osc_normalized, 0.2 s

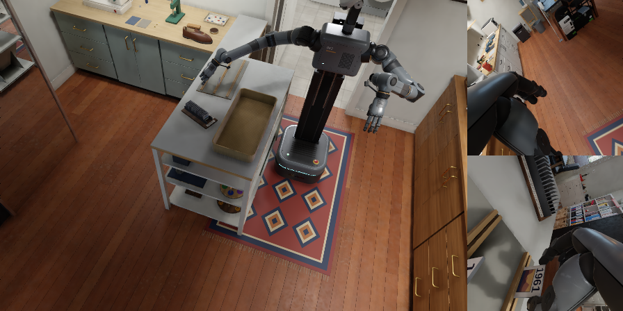R 205 -832 61, 1 -51 -86, 99 -13 9, 30, tips 17 14 123, 26 77 125, 6 43 74, -13 40 67. L 570 207 380, 0 0 -100, -100 0 0, 96, tips 17 13 122, 29 -106 123, 6 -107 125, -18 -107 121. Base. Camera 1910 -186 1583, -59 -13 -79, -29 96 6

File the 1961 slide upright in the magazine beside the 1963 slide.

[0.000, 0.001, 0.006, 0.000, 0.000, 0.000, 0.69, -0.001, 0.009, 0.001, -0.002, -0.014, 0.001, 0.000, -0.001, -0.010, 0.000, 0.000, -0.019, 0.000, 0.000, 0.000, 0.000, 0.000, 0.000, -1.00, 0.000, 0.000, 0.000, 0.000, 0.000, 0.000, 0.000, 0.000, 0.000, 0.000, 0.000, 0.000, 0.000, 0.000, 0.000]
